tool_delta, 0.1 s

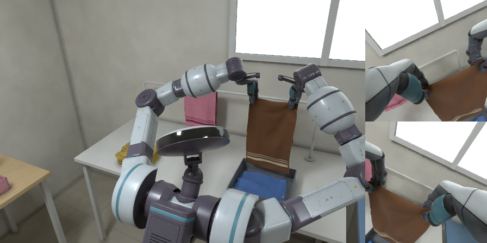R 506 556 1256, -8 97 21, 46 -15 87, 0, tips 21 48 153, 30 66 155, 6 62 154. L 340 556 1343, 21 98 5, -45 14 -88, 0, tips 21 -50 152, 29 -68 155, 6 -65 154. Base. Camera 1816, -2 44 90, 100 4 0

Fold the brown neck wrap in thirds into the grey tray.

R499494514500500500500t502510497i499492497m500496498 L497506514500499500500t502491497i500507498m500501499 B500500500
